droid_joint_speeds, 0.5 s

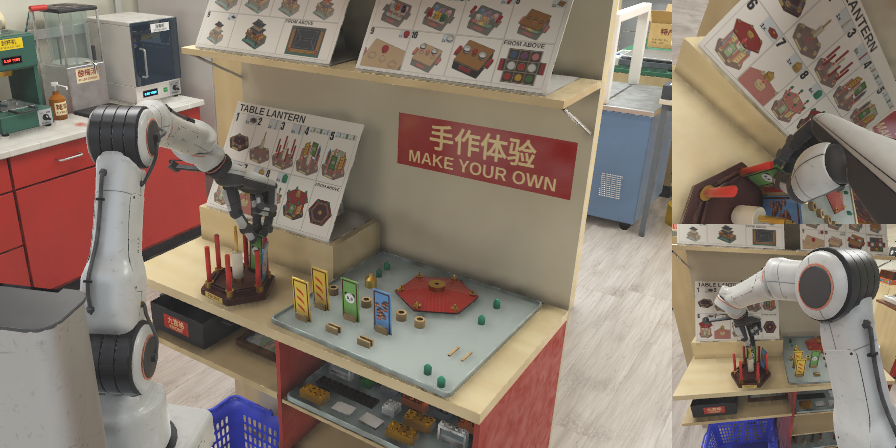R joints -8 19 94 -57 59 36, 694 -22 122, -13 -23 -96, 90 -44 -2, 0, tips 21 55 176, 34 76 178, 9 77 178, -14 60 79, -31 59 72. Torso joints 453. Base. Camera -814 -572 831, 90 21 -39, 22 -97 0

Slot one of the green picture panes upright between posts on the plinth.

[0.00, 0.00, 0.00, 0.00, 0.00, 0.00, 0.96, -0.002, -0.021, 0.006, 0.002, 0.014, 0.001, 0.000, 0.012, 0.005, 0.000, 0.000, 0.000, 0.000, 0.000, 0.000, 0.000, 0.000, 0.000, 0.000]
